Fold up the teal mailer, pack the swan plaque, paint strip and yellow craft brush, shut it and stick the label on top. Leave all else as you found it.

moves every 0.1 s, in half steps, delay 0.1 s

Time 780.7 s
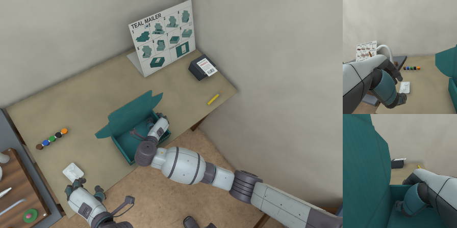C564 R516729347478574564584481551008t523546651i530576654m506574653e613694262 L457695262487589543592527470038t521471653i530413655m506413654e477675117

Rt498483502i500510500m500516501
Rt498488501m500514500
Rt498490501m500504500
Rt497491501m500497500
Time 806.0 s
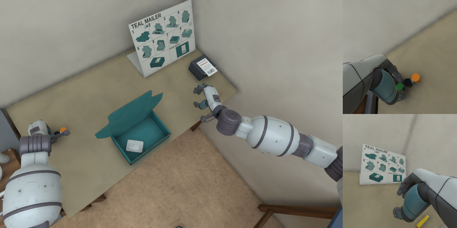C564 R569701368471588537508464593038t521529653i530587654m506587654e687642275 L398728318500600500566500425020t521464654i530421655m506426655e453649193

Lt501485496i500509498m500502498
Lt501488497i500507498
Lt501488497i500507498m500504499
Lt501489497m501504499
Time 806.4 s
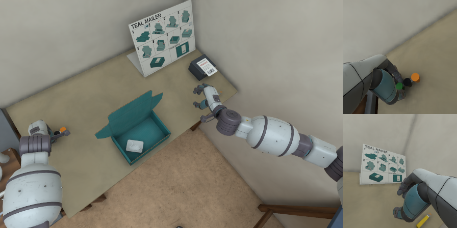C564 R569701368471588537508464593038t521529653i530587654m506587654e687642275 L398728318500600500566500425017t522461653i530423655m505425654e453649192

hold
hold
L500492500
L500484500
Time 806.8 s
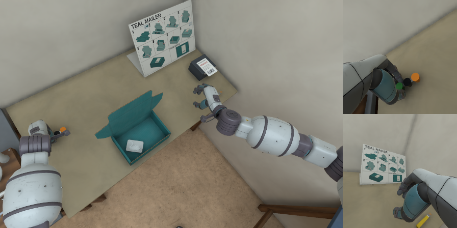C564 R569701368471588537508464593038t521529653i530587654m506587654e687642275 L398728318500600500566500425017t522461653i530423655m506426655e453649192

L498474499t501488497i499508498m500504498
L498468499e483486492
L498458499i499508497
L502452501t501487496m500504498
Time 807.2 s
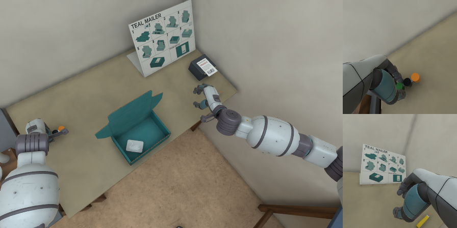C564 R569701368471588537508464593038t521529653i530587654m506587654e687642275 L398722318500600500566500425016t522461653i530423655m506426654e451647191

L501470498t501486496i500509497m500505498
L500490500
hold
hold
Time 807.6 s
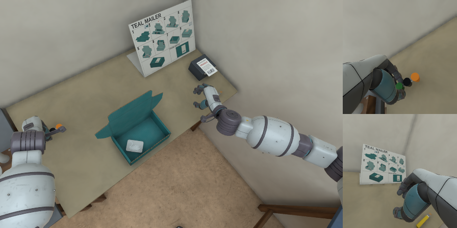C564 R569701368471588537508464593038t521529653i530587654m506587654e687642275 L398717318500600500566500425016t522461653i530424654m506426654e448645189

L512466484502504501500
L526438464504510501500
L543440439507514501500t501485495
L561464423510518500500t501484495i499509497e453522379
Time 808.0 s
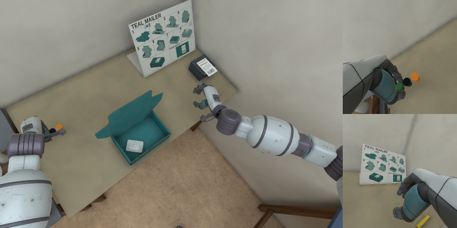C564 R569701369470588537508464593038t521529653i530587654m506587654e687642275 L402709314499600502563503422016t522461653i530424654m506426654e444646182

L571478416512522501500e457522371
L571478416512524501500i499510497e466516376
L572476419510524500500e475510383
L572476419510522500500e479502391
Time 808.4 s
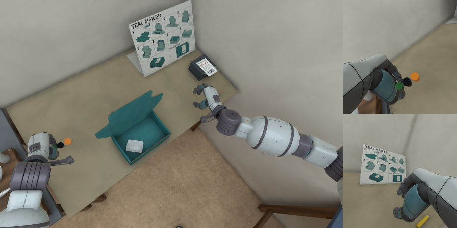C564 R569701368470588537508464593038t521529653i530587654m506587654e687642275 L416703297497599511550511414015t522460653i530424654m506426654e436651156

L574478423509520502500e484500401
L579482430509518502500e490500416
L586482446504512501500e497504439
L594484462500508503500e504508465
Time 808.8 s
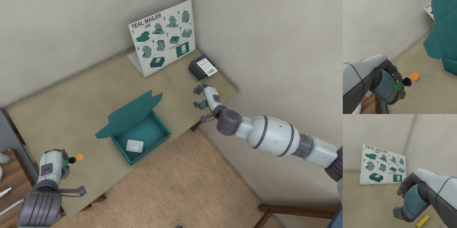C564 R569701368470588537508464593038t521529653i530587654m506587654e687642275 L432698282496598519538519409015t522460653i530424654m506426654e432652135

L601486478499504504500e511518493
L606488492496502505500e516524515
L606494508493502505500e520528539
L601494524495504506500e522526556
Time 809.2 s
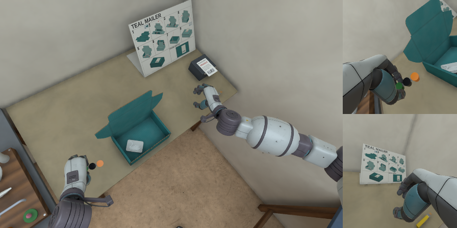C564 R569701368471588537508464593038t521529653i530587654m506587654e687642275 L453696278493598518535519408015t522460653i530424654m506426654e435655132

L595500537495510506500e523524567
L591508549495514503500e526520574
L586508563496518505500e526514580
L583510569496522505500e528510581
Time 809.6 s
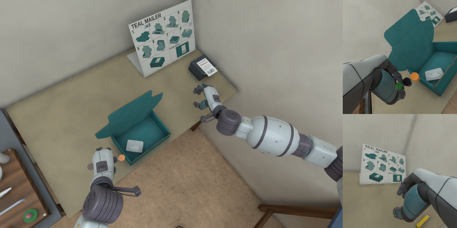C564 R569701368471588537508464593038t521529653i530587654m506587654e687642275 L472696287490598515527518405015t522460653i530424654m505426654e440660145

L582514570498524503500e529508582
L581512572498522503500e531504580
L582512570498522503500e534502580
L582512570499524504500e536498580
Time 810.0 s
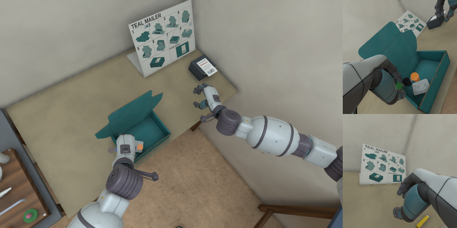C564 R569701368471588537508464593038t521529653i530587654m506587654e687642275 L490699302489598514511516402015t522460653i530424654m505426654e446662163

L579512570499524504500e538496578
L578512569498522503500e540494578
L566520565497518500500e538494571
L549530557494516498500
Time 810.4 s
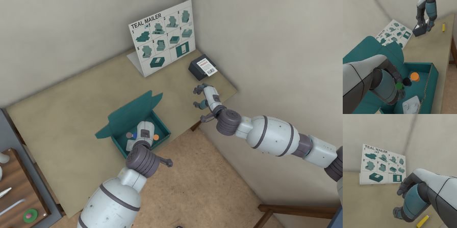C564 R569701368471588537508464593038t521529653i530587654m506587654e687642275 L508703318489598514492513401015t522460653i530424654m506426654e456660184

L521542542492510494500
L499552530490504490500
L488560518489500489500
L489560511490500490500
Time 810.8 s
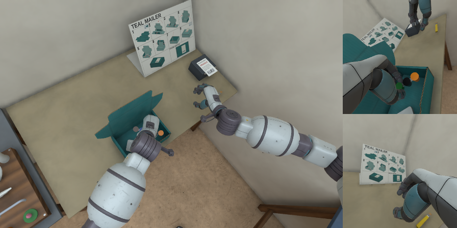C564 R569701368471588537508464593038t521529653i530587654m506587654e687642275 L510713325495600506488506401015t522460653i530424654m505426654e462660191

L492558507492500491500
L495554503491500493500
L499544502e511504506
L500532500498500499500e507504501
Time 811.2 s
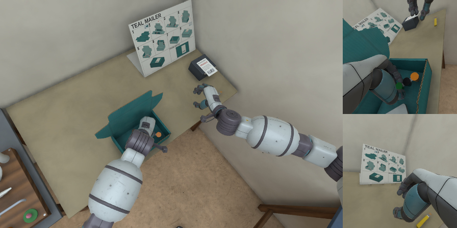C564 R569701368471588537508464593038t521529653i530587654m506587654e687642275 L509723326500600500488500401015t522460653i530424654m505426654e465662193

L500518500e504504498
hold
hold
hold
Lt500492498i500505499m500503499
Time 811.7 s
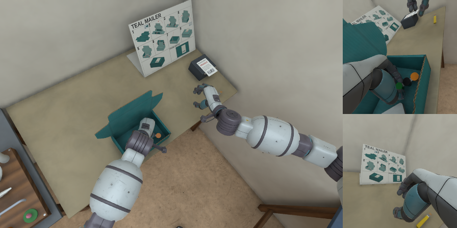C564 R569701368471588537508464593038t521529653i530587654m506587654e687642275 L509727326500600500488500401015t522460653i530424654m505426654e466662193

Lt499500500i500501500m500501500
Lt500501500i500499500m500499500
hold
Lt500500499i500499500m500499500
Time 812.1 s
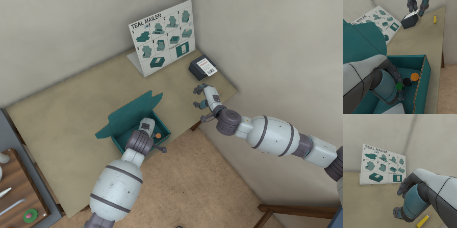C564 R569701368471588537508464593038t521529653i530587654m506587654e687642275 L509727326500600500488500401018t521462653i530423655m505425654e466662193

Li500499500m500498500
Lt500504500i500495500m500494500
Lt500506501i500493500m501491500
Li500495500
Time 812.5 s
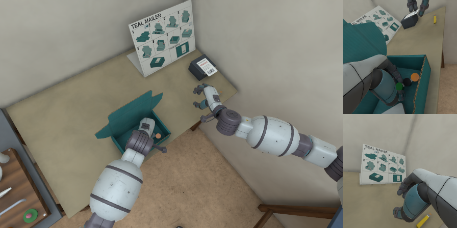C564 R569701368471588537508464593038t521529653i530587654m506587654e687642275 L509727326500600500488500401022t521464652i530420655m505422654e466662193

Lt500502500m500497500
Li500501500
Lm500501500
L500488500
L500466500
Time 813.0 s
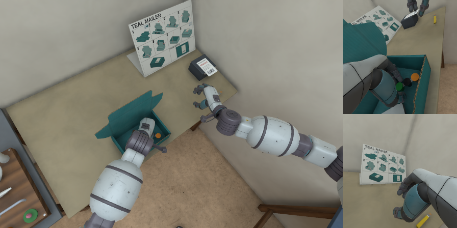C564 R569701368471588537508464593038t521529653i530587654m506587654e687642275 L509727326500600500488500401032t521468653i530416655m506416654e466662193

L502442497505500504500
L506426492511500509500
L511420480517498514500
L513414467520498513500e469494468
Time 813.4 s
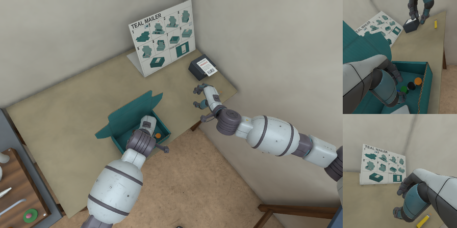C564 R569701368471588537508464593038t521529653i530587654m506587654e687642275 L510716325497600504488504401031t521468653i530416655m506416654e463661192

L503426451518492509500
L473448440516480502500
L448474431512470494500
L431482425513466490500
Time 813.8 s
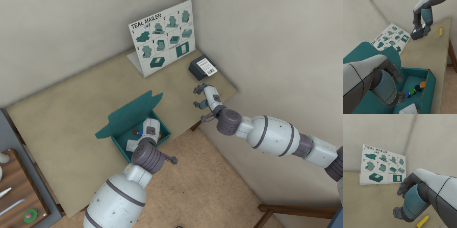C564 R569701368471588537508464593038t521529653i530587654m506587654e687642275 L507700315490598518498518402031t521468653i530416655m506416654e455664176

L427484424513464490500e474528403
L427486424511464489500e478524406
L427486424511464489500e484522408
L427486425513464490500e489520407
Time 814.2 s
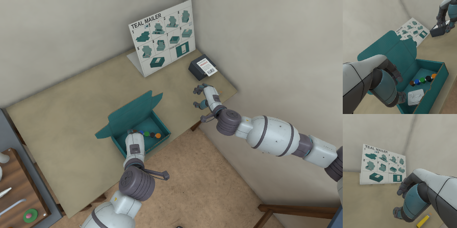C564 R569701368471588537508464593038t521529653i530587654m506587654e687642275 L495696301493597525521526406031t521468653i530416655m506416654e451668161

L428488423512464492500e494518408
L428486423512464492500e497514411
L427488425513464490500e500512413
L427486425513464490500e500510416
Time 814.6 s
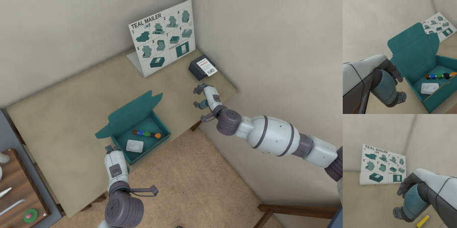C564 R569701368470588537508464593038t521529653i530587654m506587654e687642275 L480693285493594532546532417031t521468653i530416655m506416654e449672142

L443492440509472492500e501506437
L472496470
L492500494500494500500
hold
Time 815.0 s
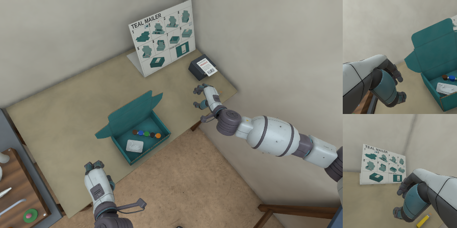C564 R569701368471588537508464593038t521529653i530587654m506587654e687642275 L469690274492592538562534430031t521468653i530416655m506416654e449673128

hold
Rt500499501i499502501m500499500
Rt500490502i498513503m500490495
Rt500475502i495527502m501477475
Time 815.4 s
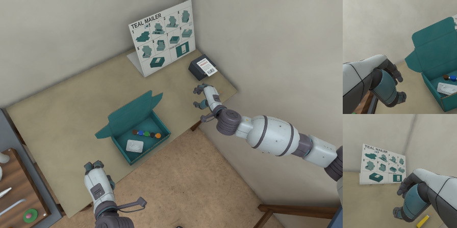C564 R569701368471588537508464593038t521529653i530588655m506587654e687642275 L468690274492592537563534430031t521468653i530416655m506416654e449673128

Rt501465499i494531499m502470453
Rt501471497i494527495m502481451
Rt500482497m501495472
Rt500492498m501498490
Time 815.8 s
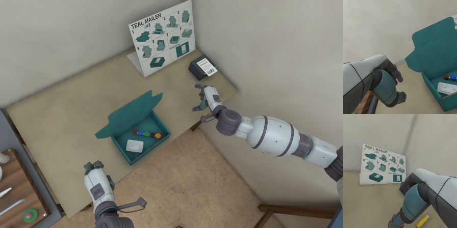C564 R569701368471588537508464593074t521494654i523622655m508555607e687642275 L468690274491592537563534430031t521468653i530416655m506416654e449673128

Rm500499495
hold
R506502505498496499500t500506501i500491502
R525510517495484491500t500510501i500487502
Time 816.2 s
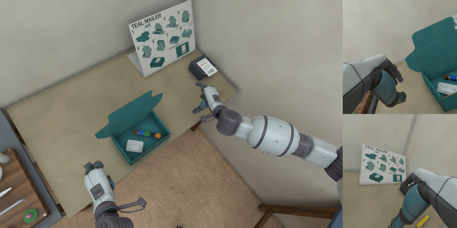C564 R569701368471588537508464593084t521487652i522629653m508554594e687642275 L468690274491592537563534430031t521468653i530416655m506416654e449673128

R545518528491474485500t500512501i500486501
R555520533491468483500t500511500i500489500
R557520535491468483500t500510500i500490500
R555518533488468483500t500510500i500490497
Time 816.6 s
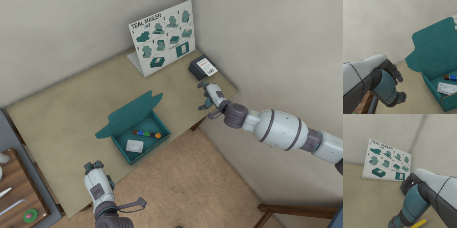C564 R577704373474592528490468594062t522500653i522612654m508554593e692633277 L468690274491592537563534430031t521468653i530416655m506416654e449673128

R554518532488468483500t500509499i500490491
R555518533490468484500t500510493i501490486 L499500502
R555520533490468484500t502511485i503491485
R554518532490470484500t502510482i502491490
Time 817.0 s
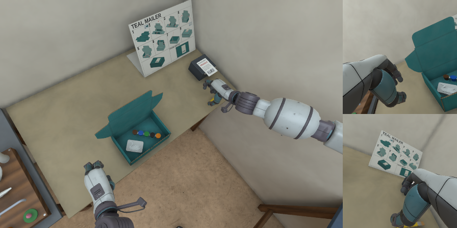C564 R588709379481597516465478591042t522513651i522597645m508554593e694621280 L468690274491592537563534430031t521468653i530416655m506416654e449673129

R549516531491472485500t502506488i502491496
R546518529491472485500t500506494i500497499e484476520
R546518529491472485500t500508499i500497500
R546518529491474485500t499500502m500500499
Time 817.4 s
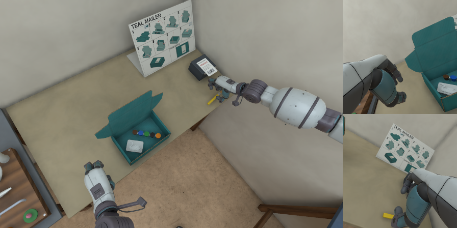C564 R599713385490599507444489582025t524525634i525587635m508554593e692616284 L468690274491592537563534430031t521468653i530416655m506416654e449673129

R544526525491474485500t500501501i501494498m500500497
R531530519494480488500t500498499i500498500m501500500
R517540511498488493500t501503498m500500501
R505536504t501505499
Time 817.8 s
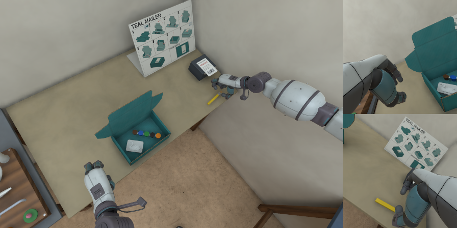C564 R608718390499600501430499571021t524527634i526583634m508554592e687618287 L468690274491592537563534430031t521468653i530416655m506416654e449673129

R502518501t501505499i501496499m500500499
R500502500500500500500t500501500i500500499m500501500
Ri500500499
Rt500501500i500502501m500500501
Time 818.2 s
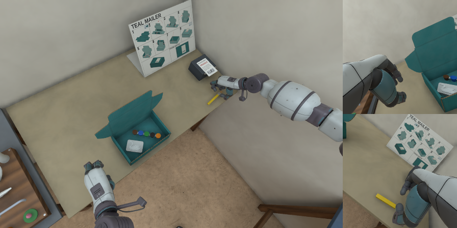C564 R609722391500600500428500570016t524532633i526582635m509554592e685621287 L468690274491592537563534430031t521468653i530416655m506416654e449673129

Ri500501501
R499512502500502500500
R499532502500504500500
R500546500500506500500
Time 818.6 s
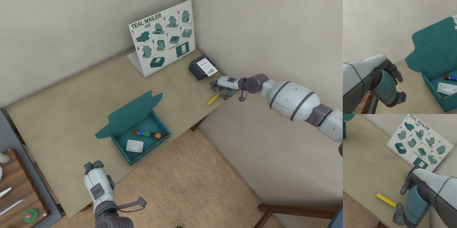C564 R609724391500600500429500570016t524533633i526584635m508554593e685621287 L468690274491592537563534430031t521468653i530416655m506416654e449673129

R502548501500506500500
R500538503
R500530500500502500500
R502518501
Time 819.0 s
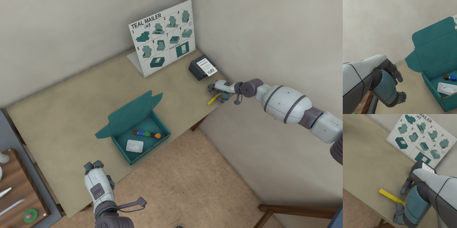C564 R609733391500600499431500573016t524533633i526584635m508554593e682627287 L468690274491592537563534430031t521468653i530416655m506416654e449673129

hold
hold
hold
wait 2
R500502500
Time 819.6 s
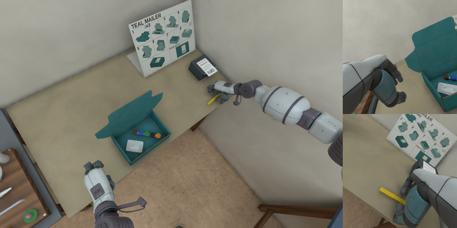C564 R609735391500600500432500573016t524533633i526584635m508554593e681628287 L468690274491592537563534430031t521468653i530416655m506416654e449673129

R500504500
hold
R500502500
R500502500
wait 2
Rt500502500i500498500
